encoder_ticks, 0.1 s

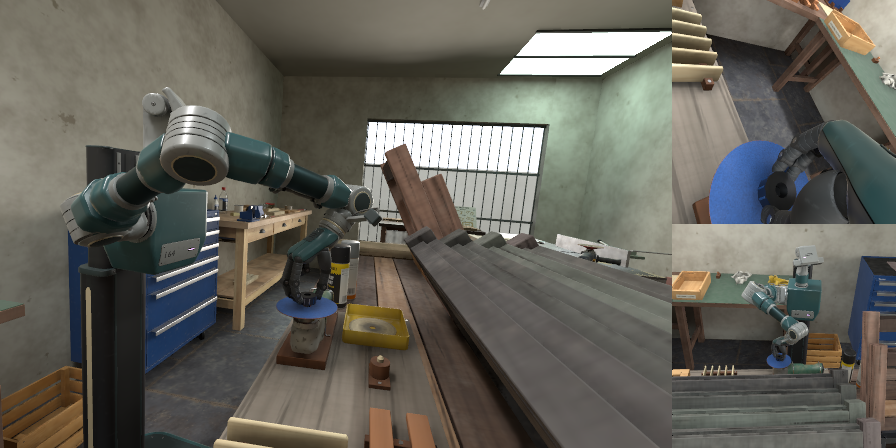R joints 118 13 -121 77 -55 112 4, 511 -81 141, 1 0 -100, -67 -74 0, 30, tips 16 23 124, 23 68 125, 6 68 126, -10 42 56, -22 42 51. Torso joints 573. Base. Camera 712 -644 354, -26 96 -11, 96 27 7
3392,2199,666,2929,1427,3319,2097,30,16,23,124,23,68,125,6,68,126,-10,42,56,-22,42,51,573,0,0,2048

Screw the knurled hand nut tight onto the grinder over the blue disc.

3372,2213,650,2849,1564,3310,2318,15,18,45,118,21,56,122,6,56,122,-11,42,57,-21,41,52,572,0,0,2048
